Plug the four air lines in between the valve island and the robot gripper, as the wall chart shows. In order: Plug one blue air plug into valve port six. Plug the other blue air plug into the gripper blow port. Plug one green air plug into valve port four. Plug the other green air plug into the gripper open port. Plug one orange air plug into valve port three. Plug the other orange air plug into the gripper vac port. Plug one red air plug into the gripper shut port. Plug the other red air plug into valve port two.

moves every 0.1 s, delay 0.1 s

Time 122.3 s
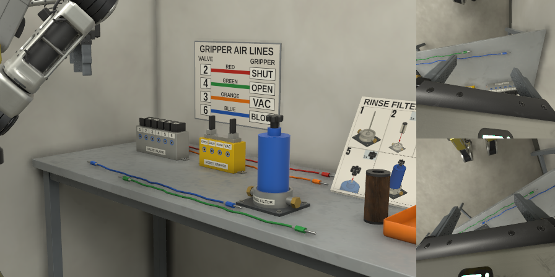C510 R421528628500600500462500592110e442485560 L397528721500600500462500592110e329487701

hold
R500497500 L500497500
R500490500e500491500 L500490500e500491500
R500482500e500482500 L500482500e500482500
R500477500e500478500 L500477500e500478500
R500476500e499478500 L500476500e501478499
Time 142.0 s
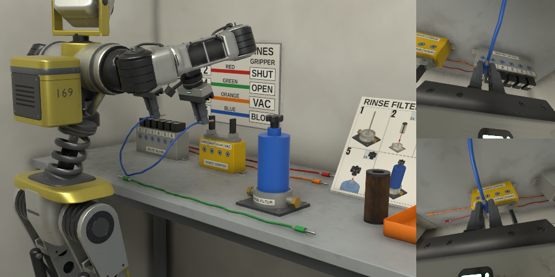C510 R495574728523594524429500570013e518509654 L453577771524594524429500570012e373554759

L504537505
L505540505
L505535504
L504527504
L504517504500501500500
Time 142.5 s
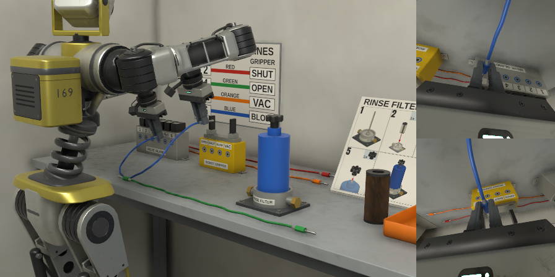C510 R495574728523594524429500570013e518509654 L455596773523594524429500570012e372560756

L504510504
R500501500 L505504505
R500503501 L506501506
R501509501 L507499507
R502517502 L509499508
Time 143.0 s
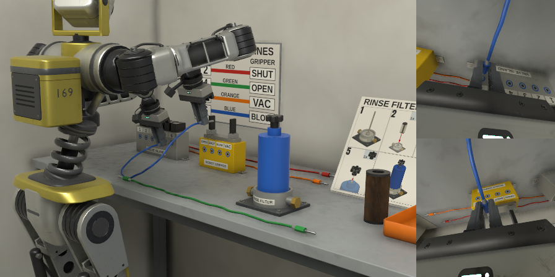C510 R495575728523594524429500570013e518510654 L458602775524594523429500571012e374562755

R503526503 L509499509
R504534504e498514507 L510499510
R505537504 L510499511
R505536504 L511499511
R505531504499499500500 L511499511
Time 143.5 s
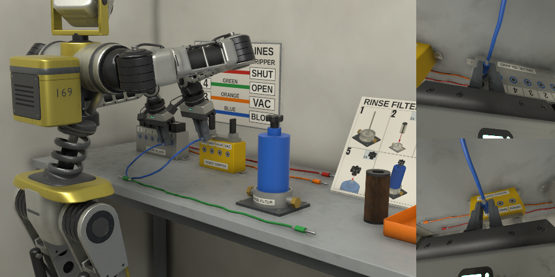C510 R496592729523594524429500570013e518519657 L462602779522595522429500571012e380562755

R504524504 L507499508
R503515503 L505499505
R503509502 L503499504
R503505503 L502499502
R503502504 L501499501
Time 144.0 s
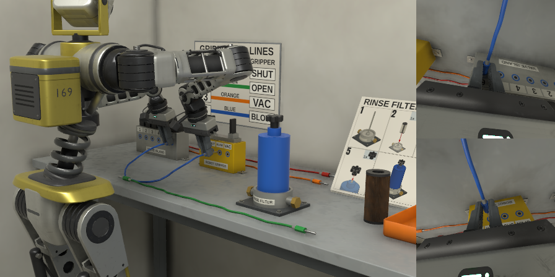C510 R498601731523594523428501570013e517523659 L463602780522595522429500571012e381561756

R504501505
R506500505 L501499501
R507500507
R509500509
R510500509
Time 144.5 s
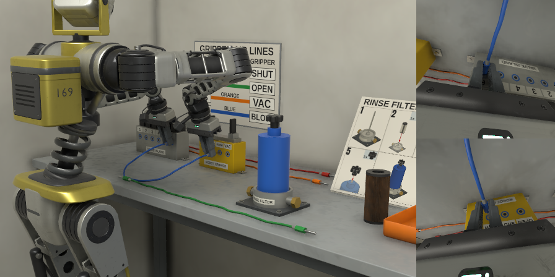C510 R501602734523594523428501570013e516524660 L463602780523595523429500571012e380562755

R511500510
R511500511
R512500511
R511500510
R508500507
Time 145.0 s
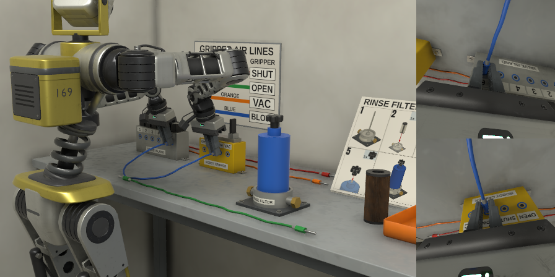C510 R505602738523595522428501570013e514526662 L463602780523594523429500571012e380562755

R507500506
hold
hold
R505500504 L500499500
R503500502
R501500500 L499499499
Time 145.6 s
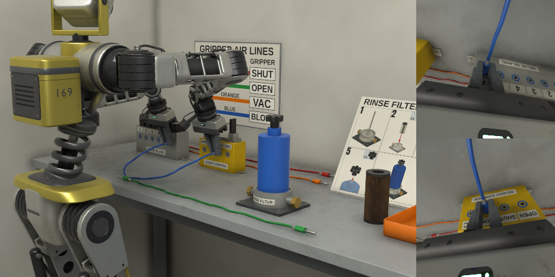C510 R505602738522595522428501570013e514526662 L463602780523594523429500571012e380562755

R499500499
R499500498501500500500
hold
hold
R499500498500501500514 L499499499500500500515
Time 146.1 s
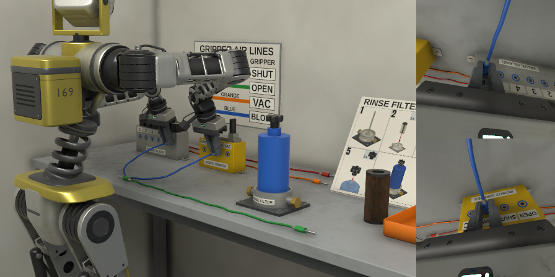C510 R505602738523594524428500570013e515526661 L463602780524594523429500571012e379562755

hold
hold
hold
R500499501500500500473 L500500500500500500472
R499497500 L499497499
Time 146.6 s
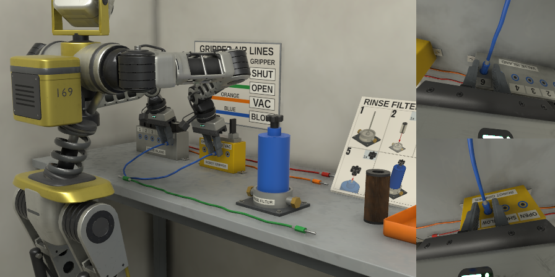C510 R505602738523594524429500570022e515526661 L463602780524594523429500571027e379562755

R499493499500500500514 L498494499
R498485496 L497488497500499500510
R497477490500501500503 L495483493500499500507
R499476481500504500500 L494483489500498500500
R503476473500508499500 L493487486500496501500
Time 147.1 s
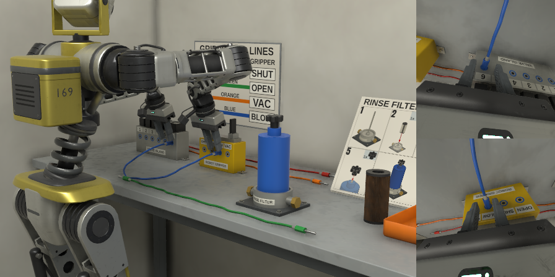C510 R504596735523595523429500571028e517522659 L461597778524594524429500570034e378560756

R507477463500512500500 L492493482499493501500
R510479456500514500500 L492499479499492501500
R512481452499516500500 L492502477499491501500
R512482451499517500500 L492503476499491501500e499504498
R512482451499517500500 L492504477499491501500
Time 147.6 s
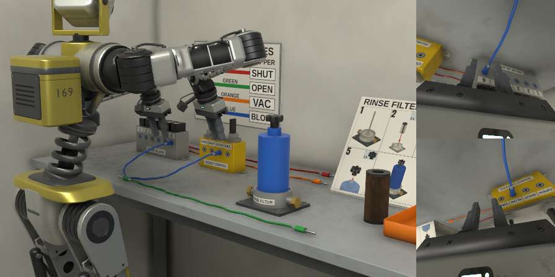C510 R509583712529594517450500586025e526511639 L457593767519595526419500559034e377562755

R512482450499516500500 L492503478499490500500
R512481450500516500500e507488457 L492503477499491500500
R512481451500517500500e504488457 L492503478499491501500
R511481450499517500500 L492504478499491501500e503503498
R511482450499516500500 L493504478500491501500e503498501
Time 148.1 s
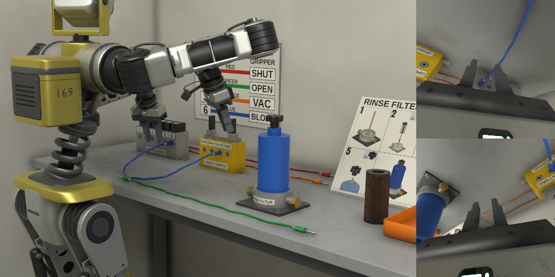C510 R515572685533594508478499598025e530505615 L452595754513595527410500544034e378565753

R512483449499516500500 L493503478500491501500e503496503
R512485449499516500500 L493502478499491500500e504496503
R512487449499516500500 L492503478498491500500e504497502
R513490448499516500500 L492503478499491501500e506498502
R514494448499515500500 L492503477499491501500e508498501
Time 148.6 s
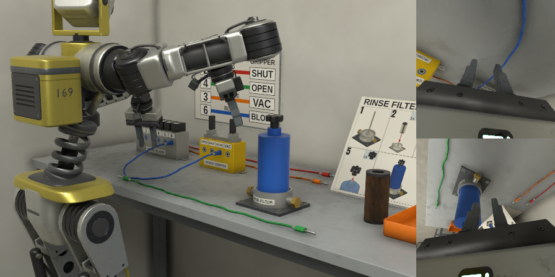C510 R522564657534594498508499600025e526509587 L448597742508596528404500527034e380563754

R515498448499515501500 L492503477499491500500e508498501
R516504449499516500500 L492503477499491500500e508498501
R518509450499515500500 L492503476499491500500e510499500
R519515452499514500500 L492503477499490500500e511500499
R520521454499514500500 L492504478499490501500e511501499
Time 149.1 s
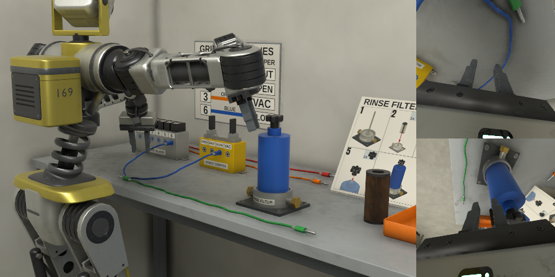C510 R531565629532594489536499593025e513526562 L443599729503596528400500510034e385563755

R521526457499513500500 L492504478498491501500e512499499
R521529460499512500500 L493503479499492500500e512497500
R521532463499512500500 L493503480499492500500e513496500
R520535465499511499500 L493502481499492500500e513496500
R520537467499510499500 L493502480499492500500e514497498
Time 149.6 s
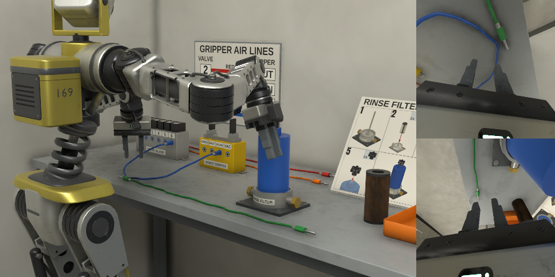C510 R542581608528594481557500582025e498537551 L439601717498597526400500493034e392562754

R520538469499510500500 L494503481499492500500e513498498
R518535473500509500500 L495503483499493500500e512499497
R515530477500507499500 L495502486499495500500e510500497
R511521483500505499500e501493499 L496501490499496500500e507500498
R507513490500503500500e503490500 L498501494e504500499
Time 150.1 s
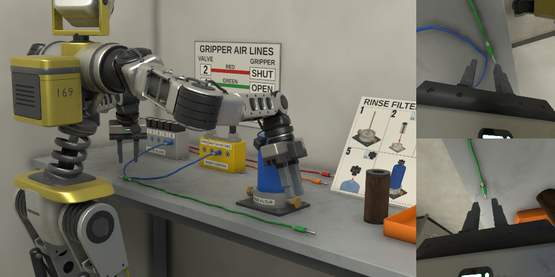C510 R551598594525594476569500573025e495538549 L437602708496597524402500481034e398561753

R503506496 L499500497e502500499
Le500500500
hold
hold
R500503501 L500505501500498500500e499499501
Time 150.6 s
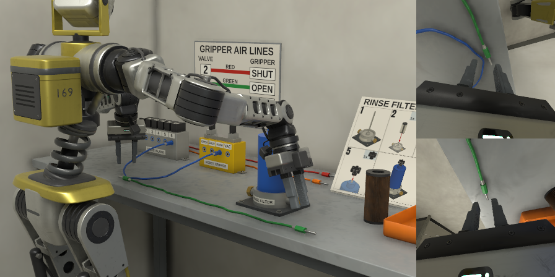C510 R553601591524594476571500571025e495535549 L436602707495597524402500479034e399561753

R500508501e504494501 L500511501500496500500e499497502
R500514500e507490503 L500515501500494500500e499497502
R500518501e509490504 L500518500500493500500e499502499
R500520501e510491505 L500519499500493500500e497507497
R500519501e510491506 L499518498500494500500e497508496
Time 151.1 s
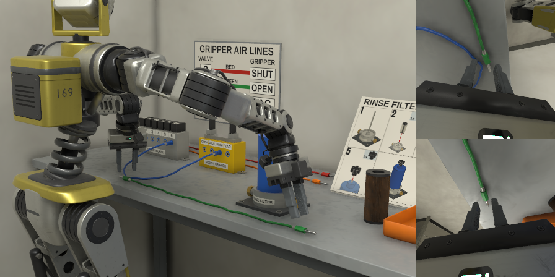C510 R553610592524594476571500571025e500531551 L436610707492597523405500468034e398562753

R499516500e509494506 L499515498
R499512500e506496504 L500511500500499500500
R500507500e505496503 L500507500
R500504501 L500504500
L500502500
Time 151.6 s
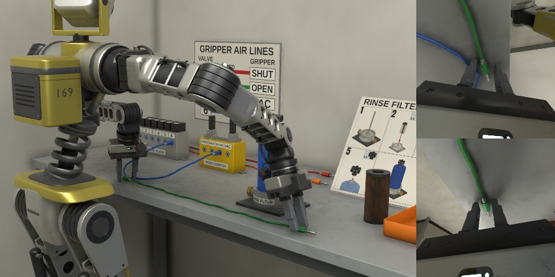C510 R553615592524594476571500571025e503528553 L436616706491597523406500465034e397563752

hold
hold
R500500500500500500475 L500500500500500500465
hold
hold
hold
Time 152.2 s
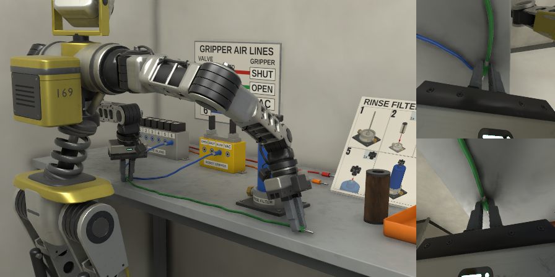C510 R553616592524594476571500571013e503528554 L436616706491597523406500465013e397564752

hold
hold
R500500500500500500510
R500500500500500500508
hold
hold
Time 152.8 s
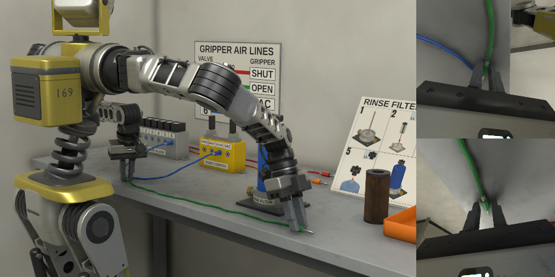C510 R553615592524594476571500571023e503528554 L436616706491597523406500465013e397564752

hold
R498500502
R496500503
R497500503
hold
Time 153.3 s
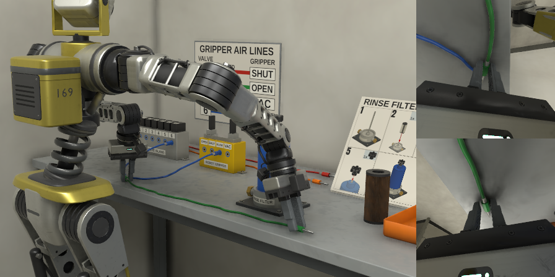C510 R552615593524594476571500571021e503528554 L436616706491597523406500465013e397564752

hold
R500500500500500500479
hold
hold
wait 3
R500497500 L501497500
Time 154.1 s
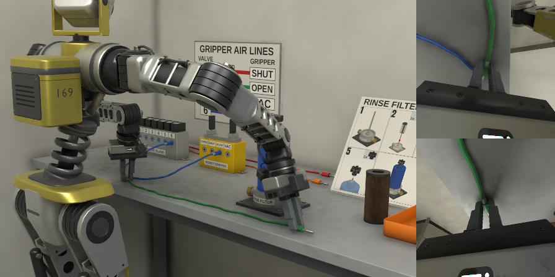C510 R552615593524594476570500571013e504528554 L436616706491597523406500465013e397564752

R499493500 L501493499500502500500
R498486501 L501486498500505500500
R497478503 L502479498500507500500
R495469506500499500500 L502473501500509500500e509483506
R493463509500498500500 L502471505500512500500e510470512
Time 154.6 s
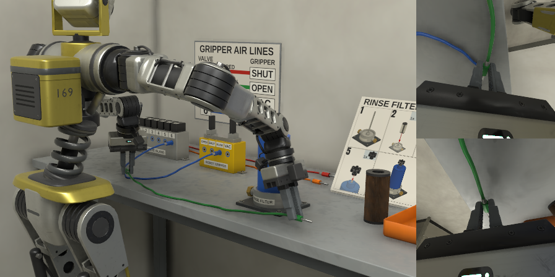C510 R550607594524594476570500571013e501528552 L436608706494597523404500473013e399562752

R490460514500496500500 L502474512500512500500e505460517
R487459519499495500500 L501478518500511501500e494464517
R484460524499494500500 L501483523499510501500e482475514
R481462529500492500500 L501487526499508500500e475482512
R479465532500491501500 L501489527500507500500e475484510
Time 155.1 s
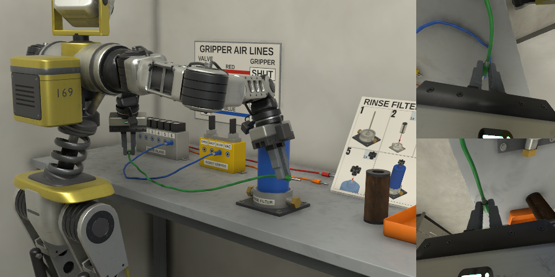C510 R542583606528594479562500579013e499529551 L437595716499597524400500496013e395543761

R479467534500491501500 L502489526501508500500e476485509
R479470536500491500500 L502490526500508500500e477485506
R478473539500491500500 L501490525500508500500
R477476541500490501500 L500489524500508499500
R477479543500489501500 L500489524500507500500
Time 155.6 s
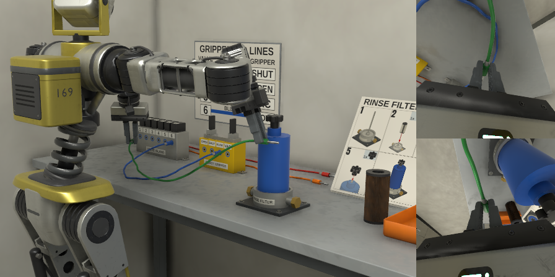C510 R530567626531594484546500589013e514524563 L438589730503597524401500511013e381535764

R478483545500489501500 L501489523500507500500
R479487546500488501500 L501490523500508500500
R479490547501487500500e523479549 L500490523500509500500
R479493548501487500500 L499490522500508500500
R479496548500486501500 L500489522500508500500
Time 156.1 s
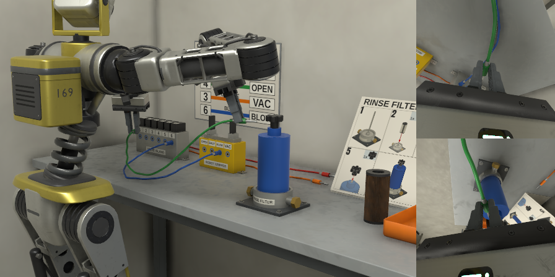C510 R518559651534594491525500597013e528514590 L438584743506597523403500526013e371531765

R479499549500485501500 L501489522500508500500
R480501549501484500500 L500490522500508500500
R480503549501484500500 L500490522500508500500
R480505549501484500500e498494549 L500490521500509500500
R481507550501483501500e494496547 L500490522500509500500
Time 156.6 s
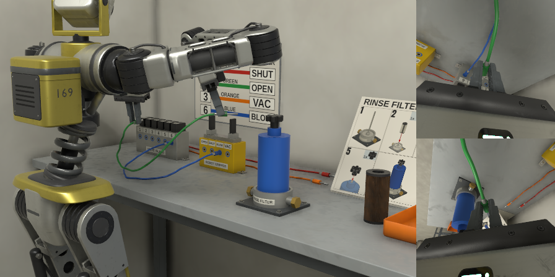C510 R506560679534594501495501600013e530509620 L438578756510597521409500541013e363528764

R481508550500483501500 L500491522500508500500
R481509549500483500500 L500491522500508500500
R482510549501482500500 L501491522500508500500
R482510549501482500500 L501492521500508500500
R483511549501482500500 L501493521500509500500
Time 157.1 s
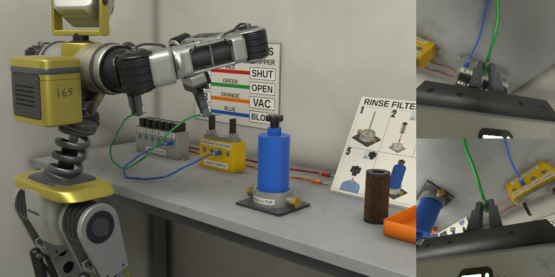C510 R496565703532594511465501594013e526510640 L438573767512597519416500554013e360526763

R483511549501482500500 L501494521500509500500
R482512549501483500500 L501494521500508500500
R483512548501484500500 L502495520500508500500
R485512542500485500500 L502497517500507500500
R487511536501487500500 L502498514500505500500
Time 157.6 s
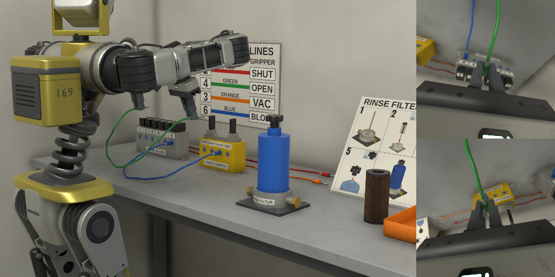C510 R485571730526594520438501578013e515515660 L438570778515597517426500567013e359526763

R491508525501491500500 L501499510500504500500
R496505515501495500500 L501500506
R499502507 L501500502501501500500
R501501502500499500500
R501500500
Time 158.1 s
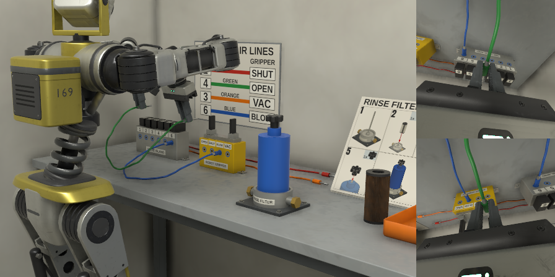C510 R481575740524594524429500570013e509518667 L439570782516597516429500571013e359526763

hold
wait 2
R501504500 L500505501499500500500
R502509501 L501512502
R503518503 L502521502
R503525503 L503530503
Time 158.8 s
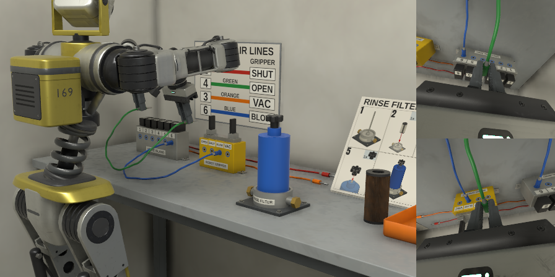C510 R482577740524594524428500570013e509519667 L439573782516597516429500571013e359526763

R503531504 L504538504
R505535505 L505542505
R505534505 L504541505
R504530504 L504536504
R504523503 L504527504
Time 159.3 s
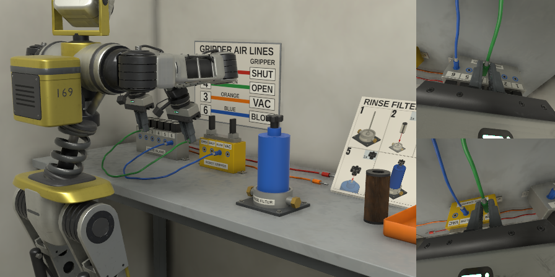C510 R485595743524594524428500570013e507529669 L441595785516598516429500571013e363535763

R504516503 L503518504
R504509504 L504509504
R504503505 L505504504
R505501506 L506501505
R507500507 L507500507e509497502
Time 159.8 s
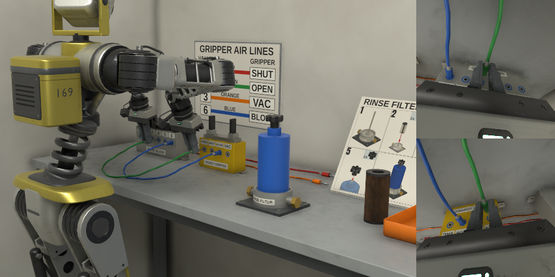C510 R487602745524594524428500570013e506532670 L444602787516597516429500571013e365537763

R509500508 L508499508
R510500509 L509499510
R511500510 L510499511
R512500511 L511499512
R512500511 L511499512
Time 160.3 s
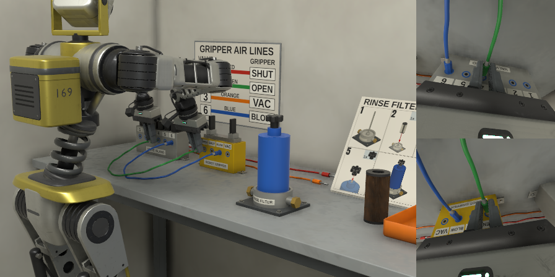C510 R490602749523595523428500570013e504533671 L447602790515598515430500571013e370537764

R512500512 L512499513
L509499510
R505500504 L504499505
R503500502 L502499503
R501499500 L501499501
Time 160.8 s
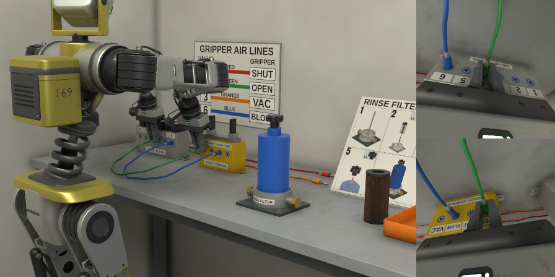C510 R492602751523595523428500570013e502534672 L449602792515598514430500571013e373537764

R500499499 L499499500
R499499498 L498499499
hold
hold
R499499498500500500514 L498498499500500500514
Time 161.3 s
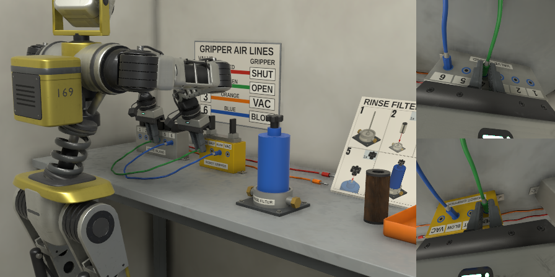C510 R492602751524594524428500570013e504533671 L449603792516597516430500571013e372537764

hold
hold
L500500500
R500500500499501500473 L500500500500500500473
R500497499 L500497500
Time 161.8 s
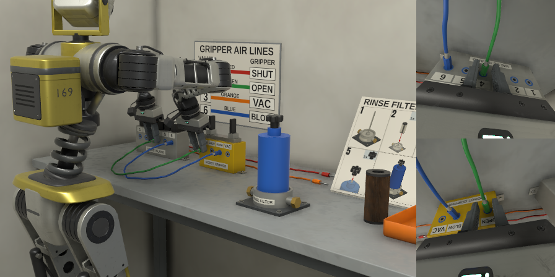C510 R492601750523594524428500570027e504533671 L449602792516597516430500571027e371537764

R499493499500500500509 L499493499500500500509
R499486496 L497486498
R499478492501502500511 L495479495501498500500
R502479487501506499500 L494478495500495500500
R507481483501510499500 L495478496500492500500
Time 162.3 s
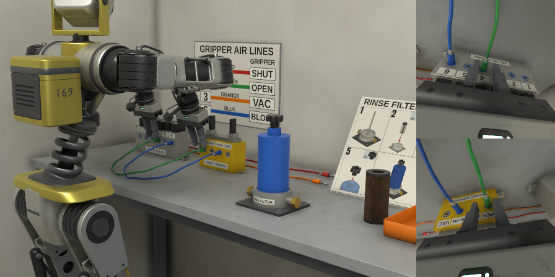C510 R492596748524594524429500571029e505530670 L448596791516597516429500570027e370535764

R514485479501513499500 L495480498501489499500
R519490475501516498500 L496483499501486499500
R522493475501518497500 L497485500501485500497
R524494475501519497500 L498486501501485500500
R526494476501519498500 L499487503501484499500e503494501
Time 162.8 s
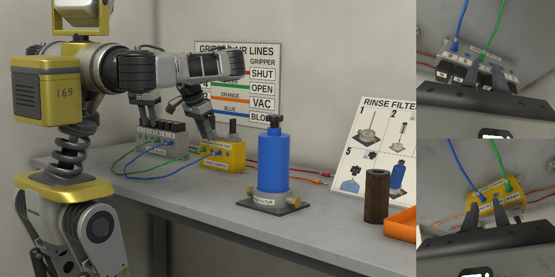C510 R501588735534592518454500589029e515523661 L445585790512597521413500550024e368531764

R526494476501519498500 L500488504501484499500e504494501
R526495477500518497500 L501490504501485500500e507496501
R527495478500518497500 L502491505501485500500e508497501
R527495478500519497500 L502493506501485500500e510497501
R527495478500519498500 L503494507501485500500e511498501
